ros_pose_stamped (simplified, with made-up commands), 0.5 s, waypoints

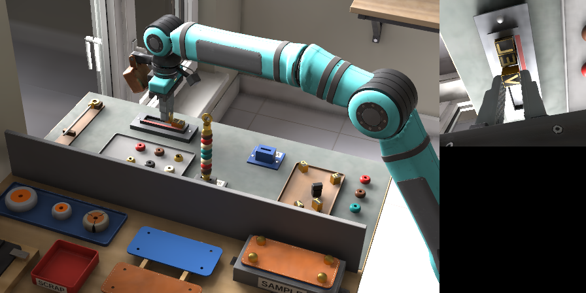R 947 -64 53, 0 1 -100, -12 99 1, 19. Base. Camera 137 1263 1127, 35 -71 -60, -89 -46 3
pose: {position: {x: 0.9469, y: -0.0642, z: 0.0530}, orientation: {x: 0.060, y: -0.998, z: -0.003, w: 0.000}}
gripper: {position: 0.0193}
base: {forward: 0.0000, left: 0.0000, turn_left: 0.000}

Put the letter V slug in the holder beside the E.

pose: {position: {x: 0.9450, y: -0.0648, z: 0.0395}, orientation: {x: 0.060, y: -0.998, z: -0.003, w: 0.000}}
gripper: {position: 0.0114}
base: {forward: -0.0001, left: 0.0002, turn_left: 0.000}
